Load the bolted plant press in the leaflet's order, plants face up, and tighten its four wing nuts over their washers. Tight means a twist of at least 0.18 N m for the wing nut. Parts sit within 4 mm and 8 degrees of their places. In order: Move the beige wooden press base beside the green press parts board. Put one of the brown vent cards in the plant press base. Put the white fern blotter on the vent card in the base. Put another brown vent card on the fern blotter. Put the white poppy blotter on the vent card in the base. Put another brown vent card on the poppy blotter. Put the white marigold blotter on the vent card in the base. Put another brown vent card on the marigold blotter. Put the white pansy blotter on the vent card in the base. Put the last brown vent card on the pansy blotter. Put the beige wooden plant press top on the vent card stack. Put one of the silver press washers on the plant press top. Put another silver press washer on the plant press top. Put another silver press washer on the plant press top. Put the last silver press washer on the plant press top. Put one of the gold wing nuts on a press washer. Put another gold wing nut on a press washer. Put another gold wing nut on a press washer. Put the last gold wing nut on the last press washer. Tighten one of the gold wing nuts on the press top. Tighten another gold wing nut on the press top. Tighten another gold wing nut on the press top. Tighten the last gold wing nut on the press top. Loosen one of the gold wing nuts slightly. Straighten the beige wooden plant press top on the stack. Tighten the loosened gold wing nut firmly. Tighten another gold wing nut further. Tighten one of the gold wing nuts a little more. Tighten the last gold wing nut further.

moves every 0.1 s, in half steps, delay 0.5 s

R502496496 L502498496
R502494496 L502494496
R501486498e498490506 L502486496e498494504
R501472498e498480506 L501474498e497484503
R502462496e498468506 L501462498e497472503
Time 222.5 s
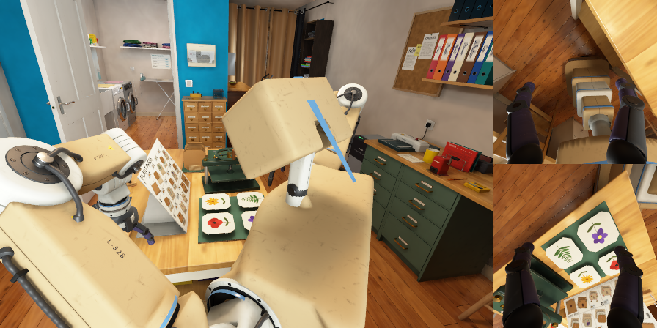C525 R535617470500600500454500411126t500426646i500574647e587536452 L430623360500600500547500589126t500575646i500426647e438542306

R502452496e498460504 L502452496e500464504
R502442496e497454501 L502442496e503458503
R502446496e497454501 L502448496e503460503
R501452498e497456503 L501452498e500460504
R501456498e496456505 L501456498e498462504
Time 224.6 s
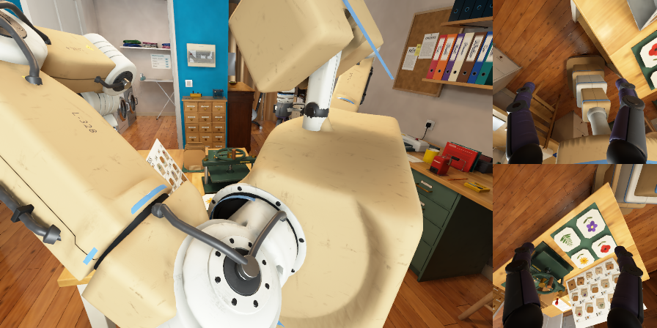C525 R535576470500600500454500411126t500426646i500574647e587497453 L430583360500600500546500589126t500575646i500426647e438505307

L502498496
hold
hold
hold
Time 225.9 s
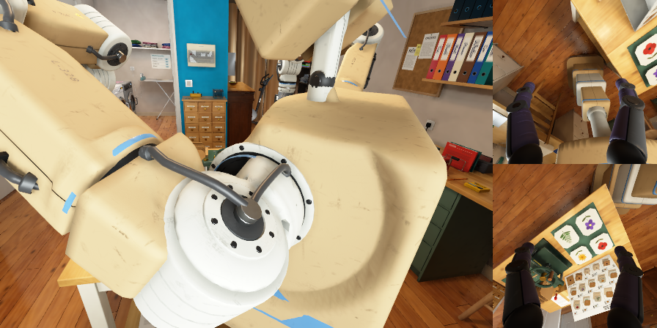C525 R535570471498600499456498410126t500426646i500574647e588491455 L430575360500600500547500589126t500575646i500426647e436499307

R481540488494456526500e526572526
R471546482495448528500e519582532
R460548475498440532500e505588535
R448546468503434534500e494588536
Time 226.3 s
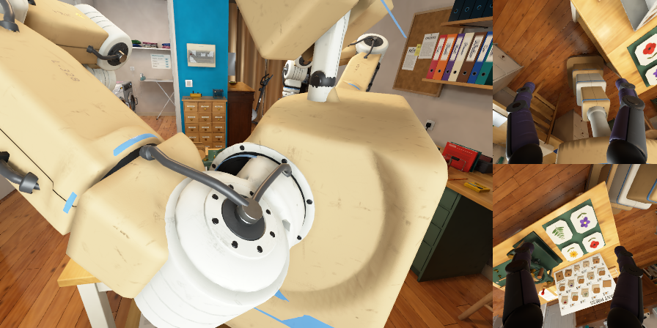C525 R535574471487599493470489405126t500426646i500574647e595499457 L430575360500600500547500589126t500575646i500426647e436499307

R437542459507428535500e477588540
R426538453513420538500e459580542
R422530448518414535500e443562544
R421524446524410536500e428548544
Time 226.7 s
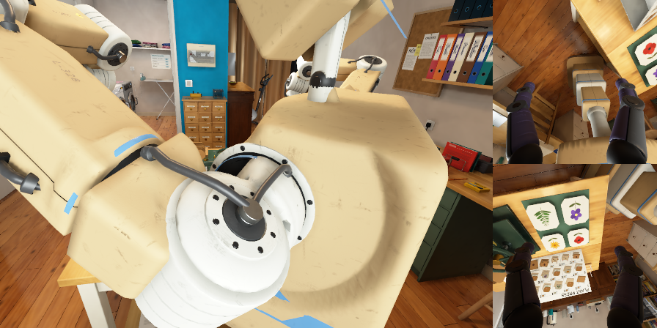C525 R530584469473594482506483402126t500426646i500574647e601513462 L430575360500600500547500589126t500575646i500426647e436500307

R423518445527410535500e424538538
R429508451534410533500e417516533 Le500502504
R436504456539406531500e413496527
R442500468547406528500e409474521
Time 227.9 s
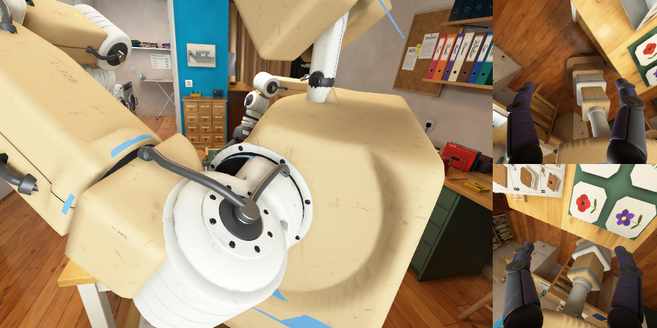C525 R492597448472593474583537541126t500426646i500574647e565531480 L430575360500600500546500589126t500575646i500426647e436500307

R498478532531468498500e482456482
R499480528527476498500e485462483
R501484520519486497500e489476489
R502486512512492498500e492484493
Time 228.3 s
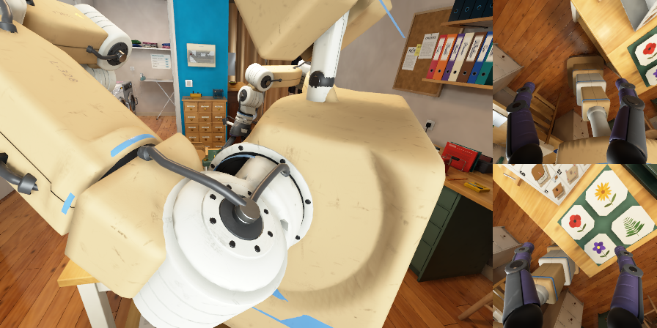C525 R489594455476597494555519581126t500426646i500574647e556518478 L430575360500600500547500589126t500575646i500426647e436500307

R501494503504496500500
hold
hold
R502496496
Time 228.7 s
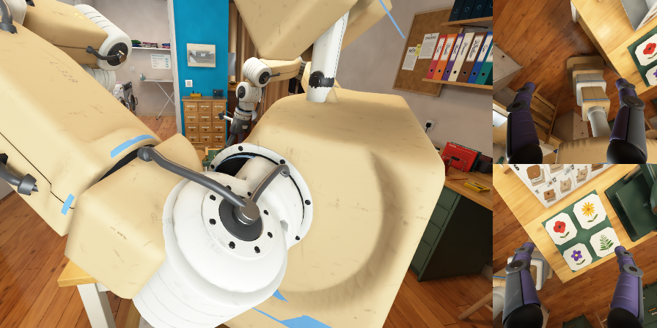C525 R488590462477597509537500593126t500426646i500574647e553509475 L430575360500600500546500589126t500575646i500426647e436500307

hold
hold
R502496494
R503494493
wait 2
R502496496
hold
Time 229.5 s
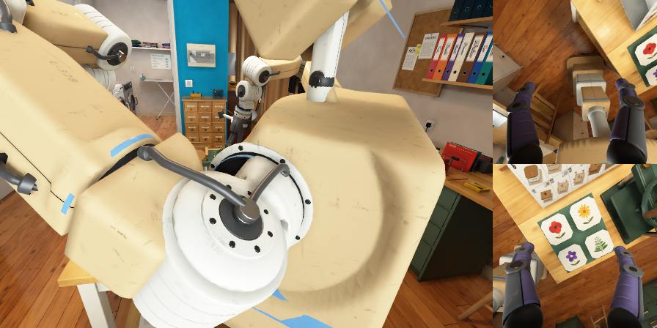C525 R488589464477597512534497594126t500426646i500574647e552507474 L430575360500600500547500589126t500575646i500426647e436500307

hold
B504503505
B512509512
B520515521
B528521529
B534526536
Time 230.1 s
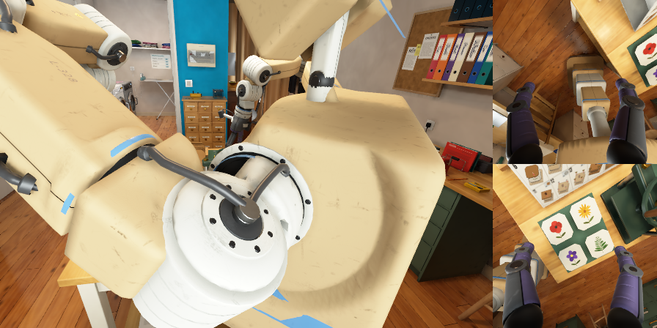C525 R488589463477597512534497594126t500426646i500574647e552507474 L430575360500600500546500589126t500575646i500426647e436500307

B537529540
B539531543
B540532544
B539530542
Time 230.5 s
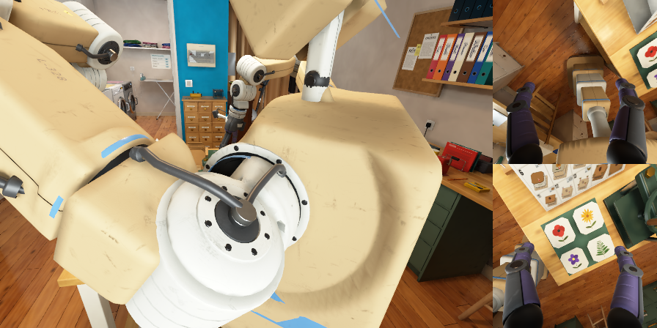C525 R480589461476597511531497595126t500426646i500574647e542507473 L425575357500600500544501590126t500575646i500426647e432500303

B535527538
B529522530
B521516522
B514510514
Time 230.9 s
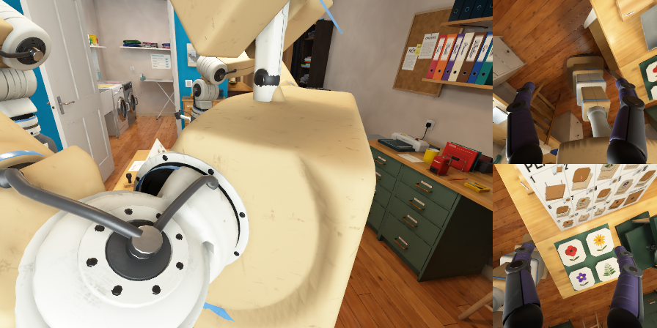C525 R444589449475597508519497598126t500426646i500574647e502507469 L402575339500600500532500595126t500575646i500426647e416500285

B506504507
B506502506
B512501510
B520502516
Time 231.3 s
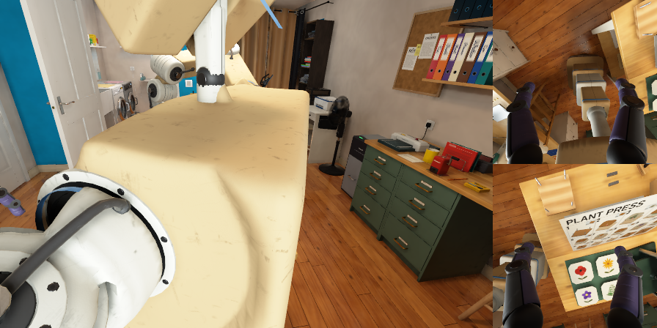C525 R418589437475597506509497600126t500426646i500574647e476507463 L387575323500600500523500597126t500575646i500426647e406499272

B527502522
B532503527
B536504531
B540505534
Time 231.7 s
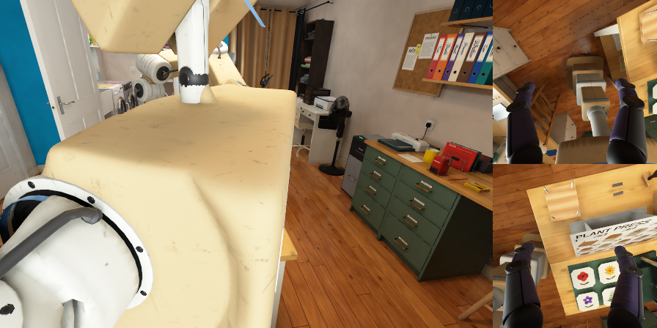C525 R413588434474597505507497600126t500426646i500574647e472507462 L385575319500600500520500598126t500575646i500426647e405499270

B542505536
B542505536
B541505535
B539504533
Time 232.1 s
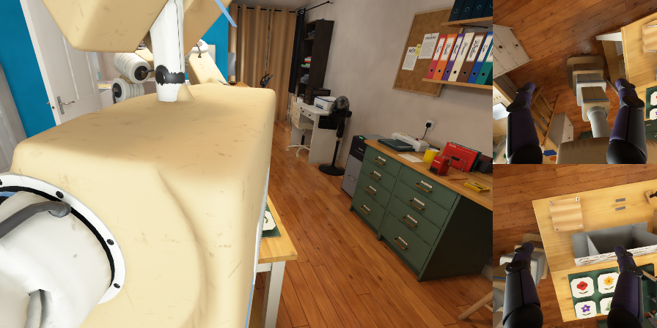C525 R396589431475597503501497600126t500426646i500574647e453507462 L374576315500600500515500599126t500575646i500426647e398500267

B535504530
B530503525
B523502519
B516501513
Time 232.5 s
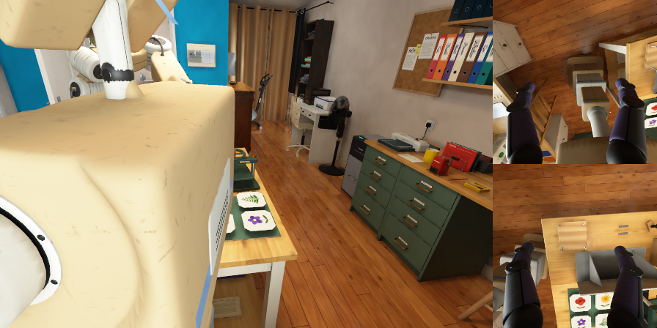C525 R370589423474597501491497600126t500426646i500574647e424507459 L360575305500600500505500600126t500575646i500426647e389500259

B507501506
hold
hold
hold
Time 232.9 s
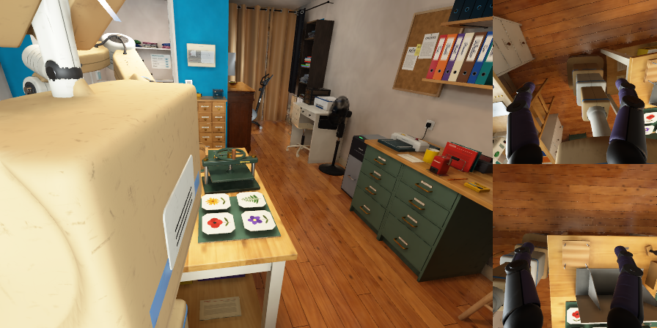C525 R348589414474597499483497598126t500426646i500574647e399507455 L348575295500600500496500600126t500575646i500426647e381500252

hold
R499498497
Rt500497498i500504498
Rt500488493i500512494
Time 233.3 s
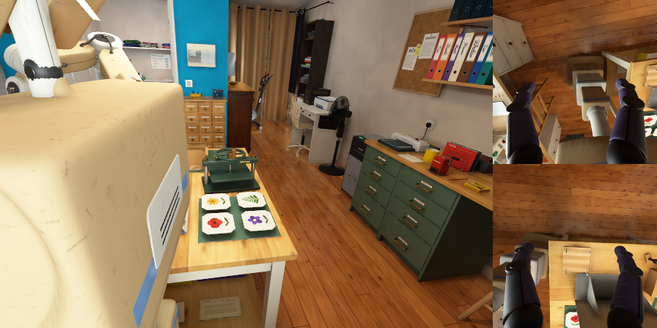C525 R342589411474597498481497598126t500426646i500574647e392507453 L345575293500600500494500600126t500575646i500426647e378499250

Rt500480486i500521487 L505496498
Rt500478483i500523484
Ri500518487
Ri500510493
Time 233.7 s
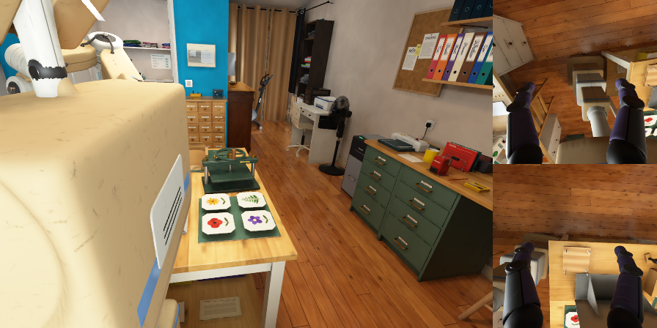C525 R342589411474597498481497598126t500426646i500574647e392507453 L345575293500600500494500600126t500575646i500426647e378500251

hold
Rt500499499
R505498498t500504504i500495503
R516510504502500496500t500505505i500494504
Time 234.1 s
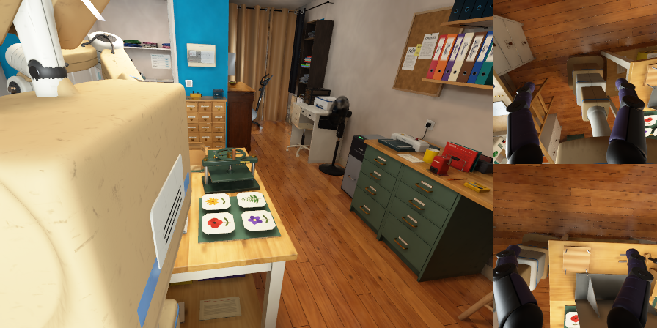C525 R343588411474597498481497598126t500403630i500596633e392507453 L346575293500600500494500600126t500575646i500426647e378500251

R530528510503500488500t500505504
R549556518504500476500t500502501i500498501
R560580522504500463500t500505503i500493505
R565594527506502459500t500501500i500499500
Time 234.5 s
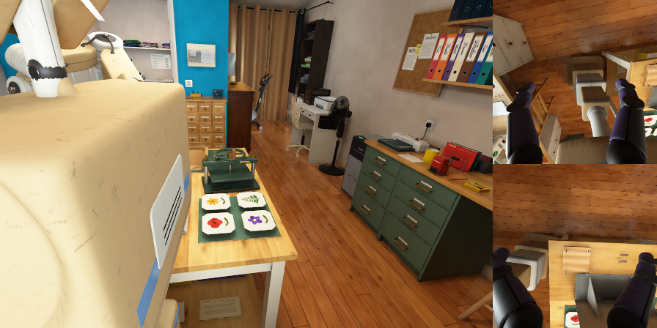C525 R343589411474597498481497598126t500399627i500603629e392507453 L345575293500600500494500600126t500575646i500426647e378500251

R565598527506502459500t500503503i500496503
R566600525507500462500t500498499i500502498
R566602525506500464500e459566485
R564604524505500467500e465580490
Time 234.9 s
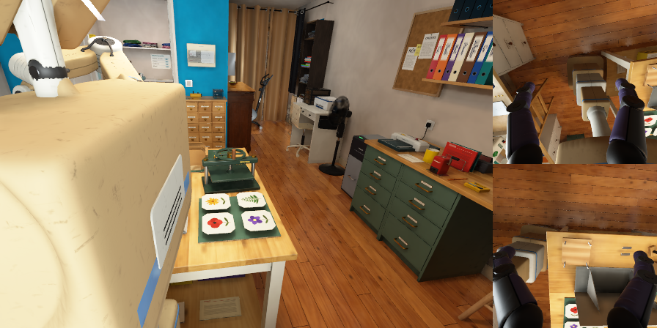C525 R351599415489599500480498598126t500405632i500595633e390511454 L346575293500600500494500600126t500575646i500426647e378500251

R562602523503502471500e473582491
R554594520502500479500e483578493
R549584518502500484500e488572493
R539562511502500490500e492552493
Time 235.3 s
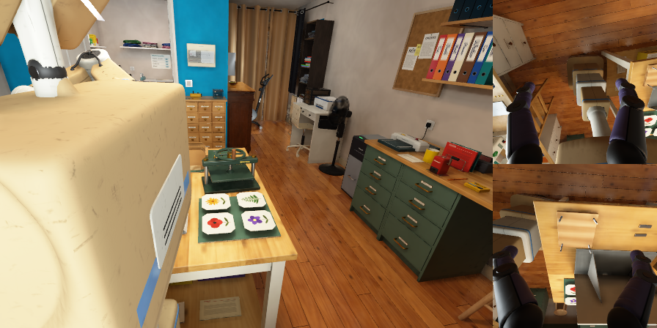C525 R363618420514599504480499598126t500406633i500594634e384519452 L345575293500600500494500600126t500575646i500426647e378500251

R526542506e497538497
R514522503501500498500e504528502
Re502518501
R503498499
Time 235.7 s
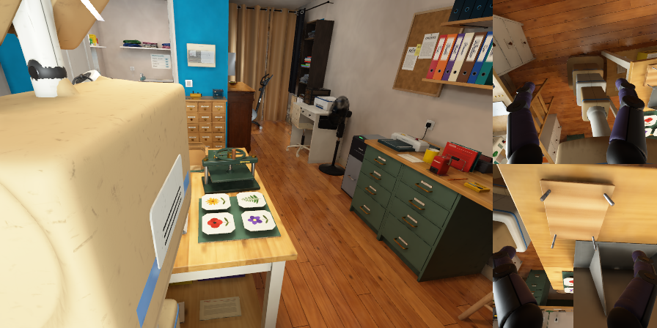C525 R376641425535594507481500598126t500405632i500595633e378538450 L345575293500600500494500600126t500575646i500426647e378499250

hold
hold
hold
hold
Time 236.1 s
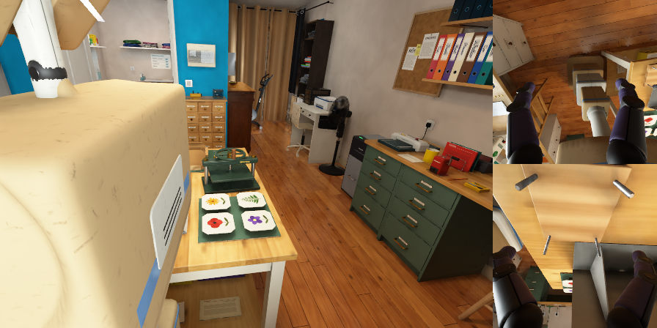C525 R379647426537592507481500598126t500405632i500595633e378544450 L345575293500600500494500600126t500575646i500426647e379500250

hold
hold
R501496498
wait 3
R493506495502502501500
R484518491501504503500
R479532487
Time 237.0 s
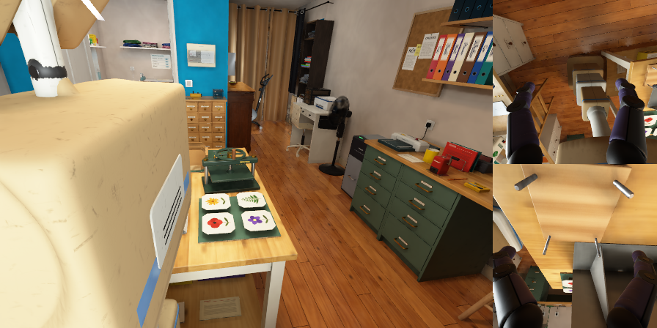C525 R379647426537593507481500598126t500405632i500595633e378544450 L345575293500600500494500600126t500575646i500426647e378499251

R483542489499502502500
R490550494
R497554497
R503548499
R503540499
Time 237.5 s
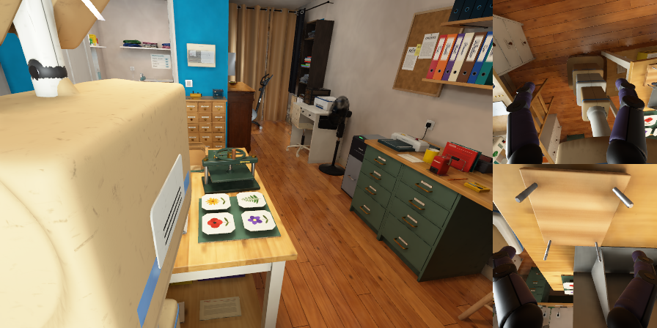C525 R377650425537593507482500598126t500405632i500595633e377546448 L345575293500600500494500600126t500575646i500426647e378499251

R503528499
R503518499t500505504i500494504
R501508498t500511509i500488508
Rt500511509i500488508
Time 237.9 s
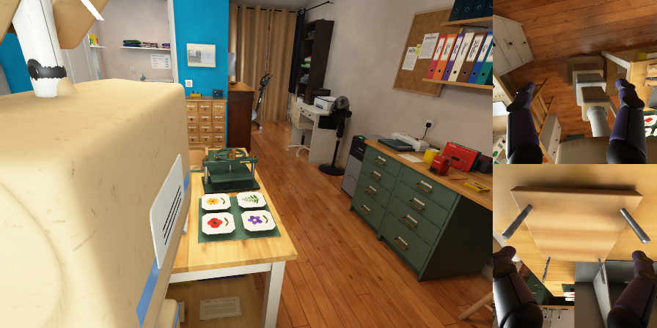C525 R375661424537593506483500599126t500405632i500595633e374552443 L345575293500600500494500600126t500575646i500426647e378499251

Rt500512508i500487509
Rt500503501i500496502
Rt500508503i500485506
Rt500516506i500472509
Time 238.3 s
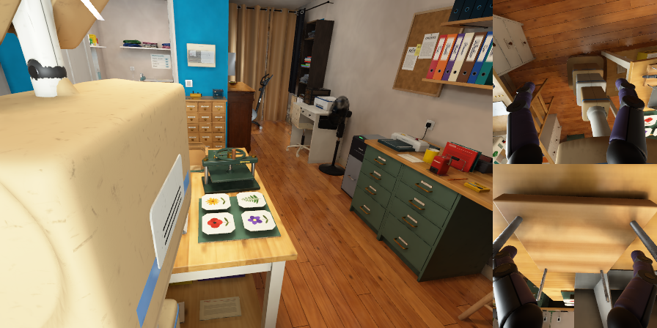C525 R375667425537593506483500599126t500408634i500592635e373557441 L345575293500600500494500600126t500575646i500426647e378499251

Rt500522507i500464509
Rt500521507
Rt500522507i500464509
hold
hold
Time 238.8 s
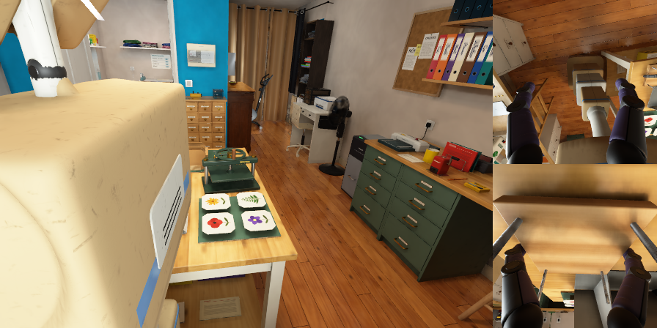C525 R374667425536593506483500599126t500419642i500582642e373557441 L345575293500600500494500600126t500575646i500426647e378499251

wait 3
R503492499
R503482499500502500500
R496460498500512500500
R486438498500522500500
R477420497500532500500
R473414498501540498500
R468418498501546498500
R470424499501548498500
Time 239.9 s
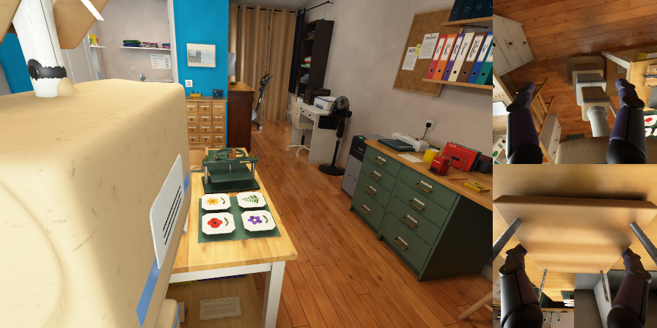C525 R375666425536593506483500599126t500419642i500581642e374557441 L345575293500600500494500600126t500575646i500426647e378499251

R470426499500548500500
R470428499500548500500
R470430499500550500500
R468430498500550500500e512466513
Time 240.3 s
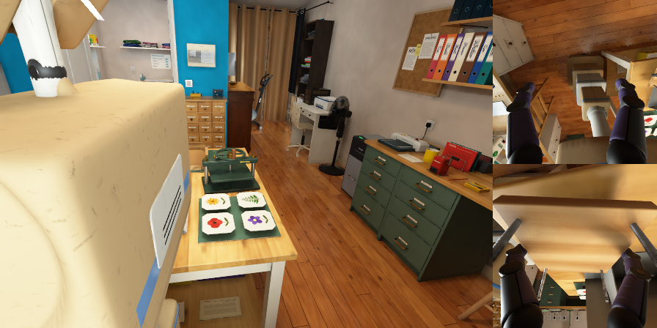C525 R370652424537593499504500600126t500419642i500581642e376548447 L345575293500600500494500600126t500575646i500426647e378499250

R470432499500548500500e511464509 Le498504506
R468430498500550500500e513466510
R471432497498550499500e515466511
R469432496498550499500e514470508
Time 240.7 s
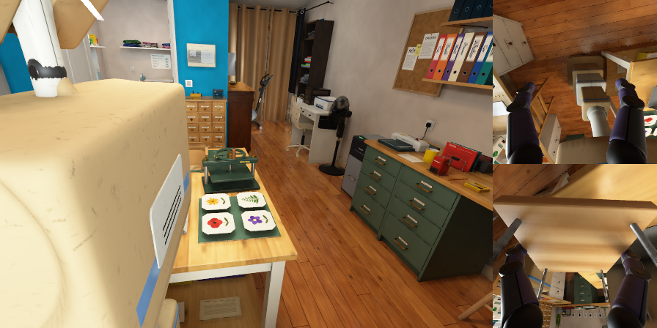C525 R363638424534593486538500593126t500419642i500581642e380542453 L345575293500600500494500600126t500575646i500426647e378499250

R468432498500550500500t500523508i500466509e514476508
R468432498500550500500e513474505
R469430496500548500500e510470502
R467428495500548500500e510472502
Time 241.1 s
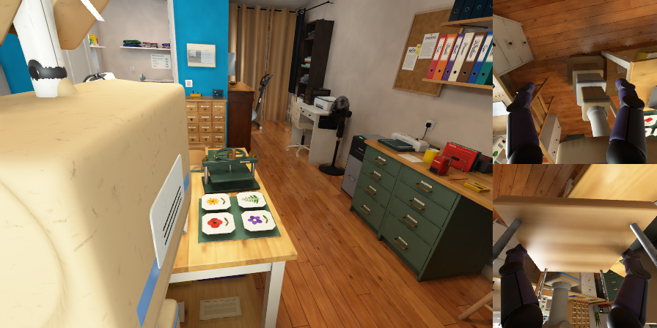C525 R355623424525593474571500570126t500419642i500581642e386533457 L345575293500600500494500600126t500575646i500426647e378500250

R465426496500546500500e507470499
R465426496500544500500e504468495
R469432496500536500500e499468491
R476442496500528500500e496468488
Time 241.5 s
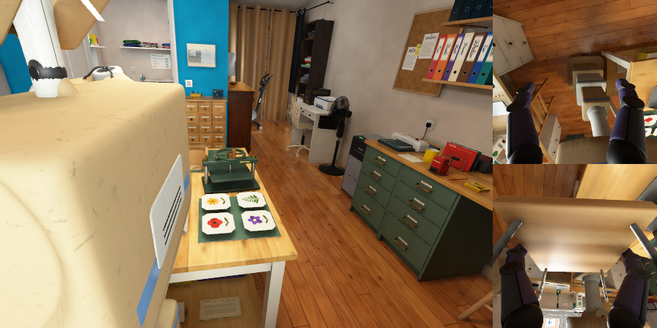C525 R348610424515593466591500541126t500419642i500581642e390528459 L345575293500600500494500600126t500575646i500426647e378500250

R484462496500516500500e494476489
R493478497500508500500
hold
hold
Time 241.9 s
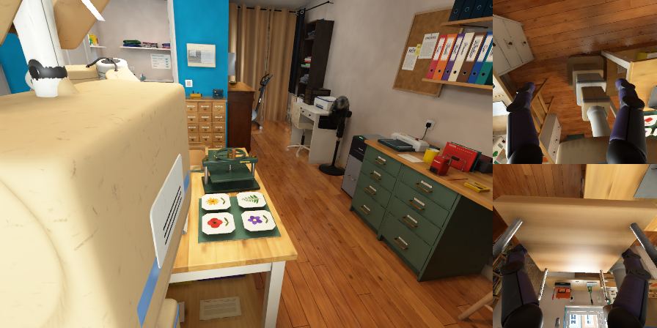C525 R341597423504593463599500513126t500419642i500581642e391523460 L345575293500600500494500600126t500575646i500426647e378500250

R503494497
hold
hold
hold
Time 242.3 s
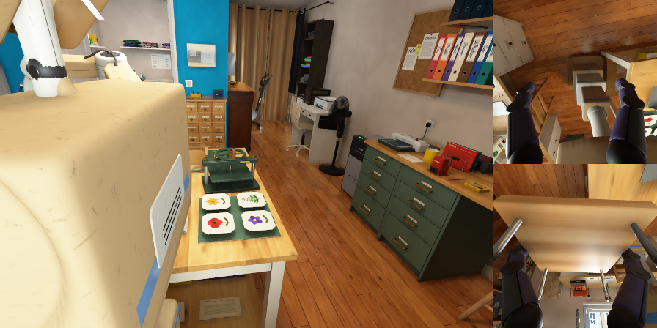C525 R337590423499593463600500499126t500419642i500581642e392519458 L345575293500600500494500600126t500575646i500426647e378500250

R505496498
hold
hold
R503494497
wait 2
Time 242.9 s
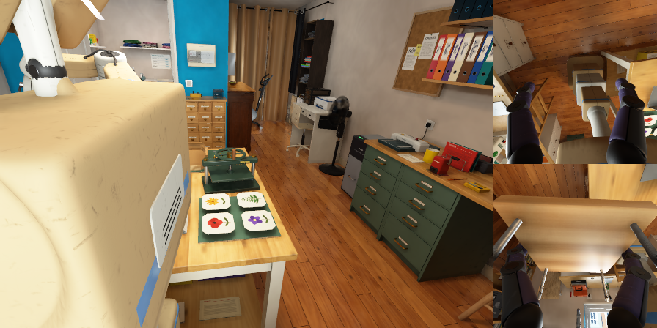C525 R337589423499593463600500498126t500419642i500581642e391519458 L345575293500600500494500600126t500575646i500426647e378500250

B498501501
B491502504
B480505508
B469507512
B459509516
B450511520
B441513523
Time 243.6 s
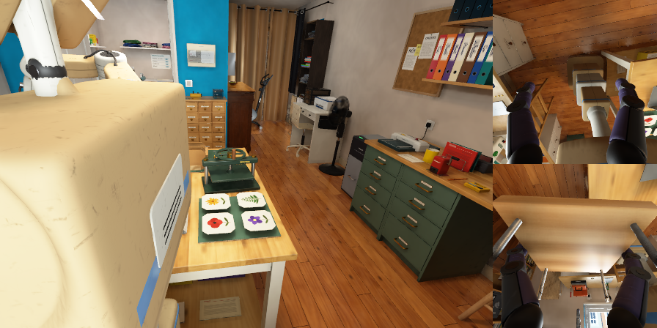C525 R337590422500593463600500499126t500419642i500581642e393519458 L346575292500600500494500600126t500575646i500426647e380500250

B435514525
B433514526
B430515527
B430515527
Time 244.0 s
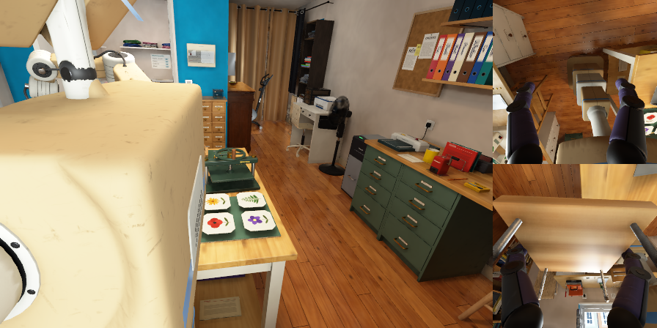C525 R348589416501593463600500502126t500419642i500581642e400519455 L361575287500600500490500600126t500575646i500426647e393499246

B432515527
B437514525
B442513523
B449511520
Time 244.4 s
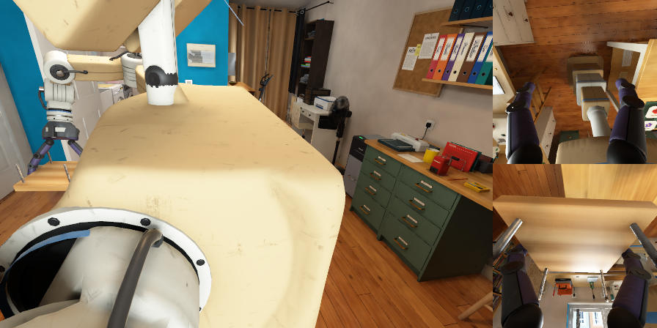C525 R372589405504593463599500511126t500419642i500581642e421519447 L395575277500600500482500598126t500575646i500426647e433500238

B459509516
B469507512
B480505508
hold
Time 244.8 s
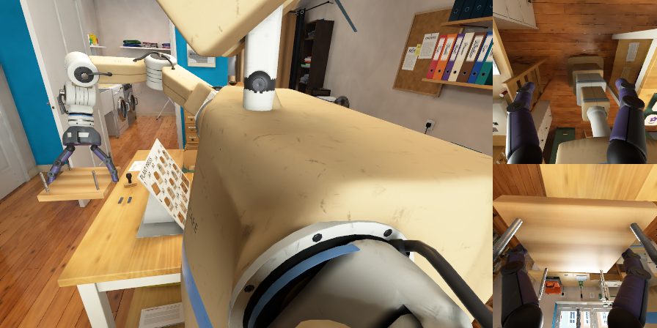C525 R393590395506593463598500518126t500419642i500581642e439519441 L426575269500600500475500597126t500575646i500426647e466500234

B495500503
B491500507
B484501512
B477502517
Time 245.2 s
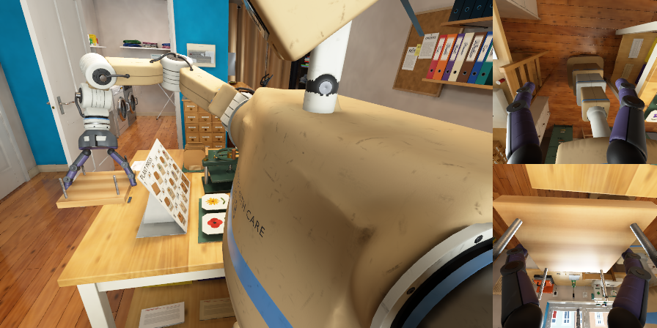C525 R404590392508593464598500521126t500419642i500581642e449519438 L442575267500600500471500596126t500575646i500426647e483500233

B470503523
R508494497 B463503529
B456503534
B451503537
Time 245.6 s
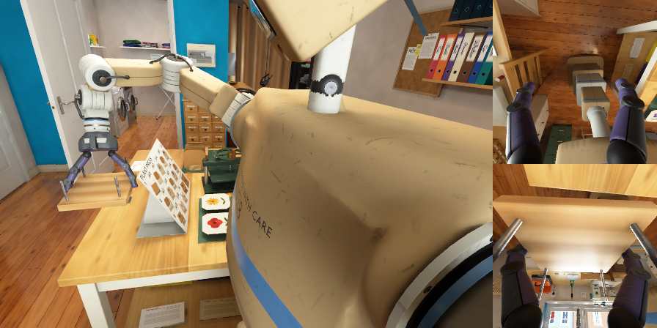C525 R406590390509593464597500523126t500419642i500581642e451519438 L446576266501600500469500595126t500575646i500426647e489500233

B445503542
B440503545
B435503549
B431504552
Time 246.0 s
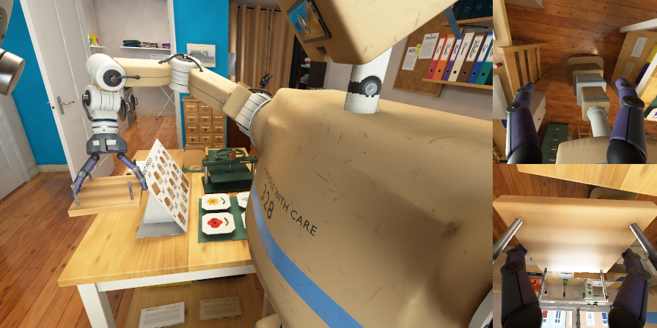C525 R415589385511593464596500529126t500419642i500581642e455519436 L463575263500600500463500593126t500575646i500426647e504499233

B429504554
B426503556
B423503559
B423503559
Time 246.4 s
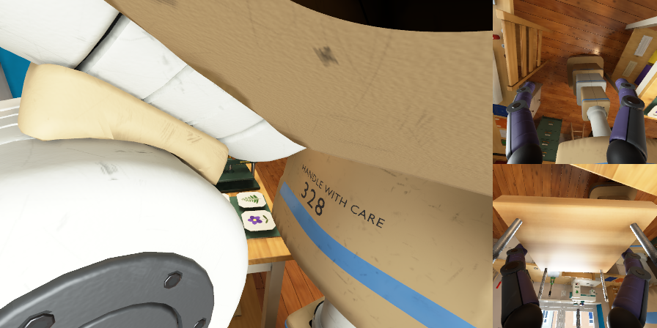C525 R430590377515593466591500541126t500419642i500581642e464519433 L493575262500600500453500588126t500575646i500426647e536499237

B421504559
B421504559
B424503558
B425503557
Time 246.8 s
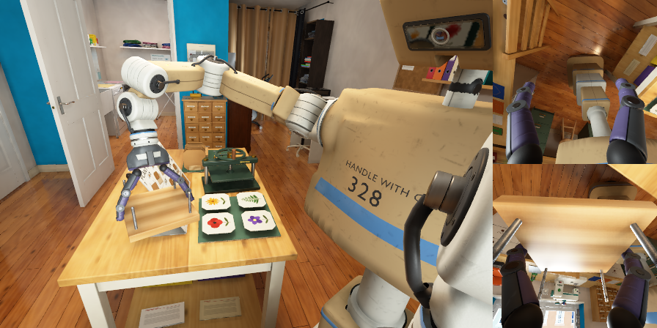C525 R455590368521593469583500556126t500419642i500581642e479519429 L536575267500600500438500578126t500575646i500426647e588500251

B428503554
B431503553
B435503550
B438504547
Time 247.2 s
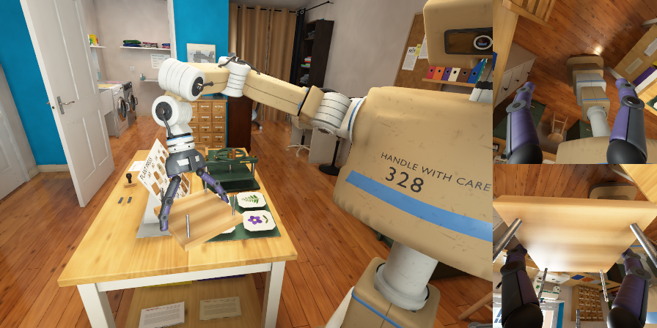C525 R480590364526593473572500569126t500419642i500581642e493519428 L577575278500600500426500567126t500575646i500426647e630500271

B442504543
B448503539
B455502535
B461502530
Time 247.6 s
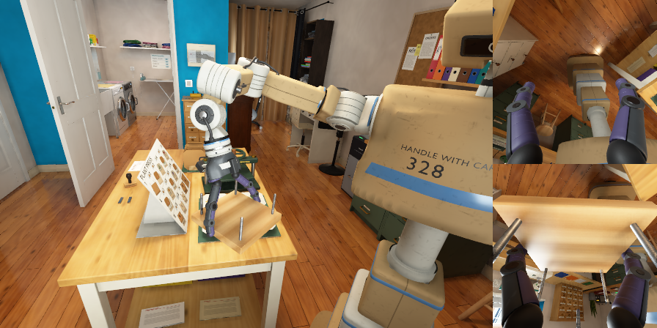C525 R499590364529593477562500578126t500419642i500581642e502519429 L607575292500600500417500556126t500575646i500426647e656500289

B466502525
B473502520
B481502515
B487501510
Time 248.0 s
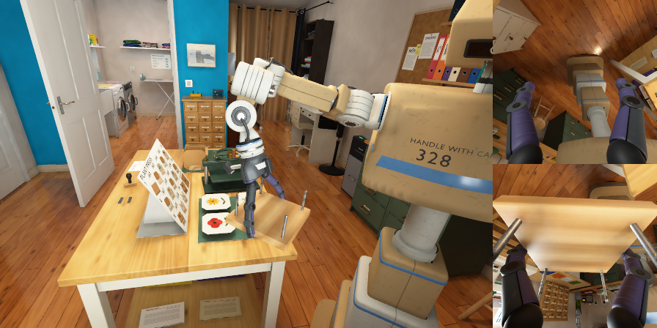C525 R518589367532593481551500586126t500419642i500581642e515519432 L635575309500600500411500545126t500575646i500426647e688500316

hold
B498499501
B497498500
Rt500524508i500467509 B493496501
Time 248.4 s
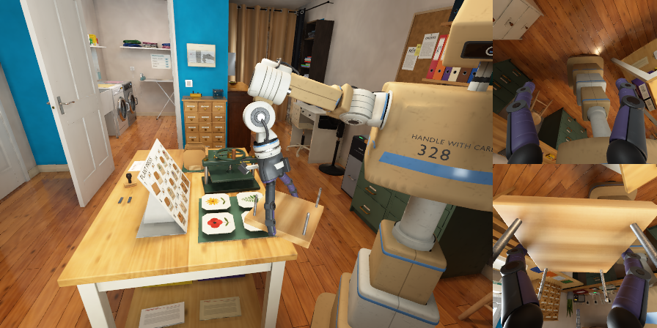C525 R526590369533593483546500589126t500419642i500581642e519519433 L646575318500600500408500540126t500575646i500426647e697500327

B490495501
B487493501
B484491501
B481489502
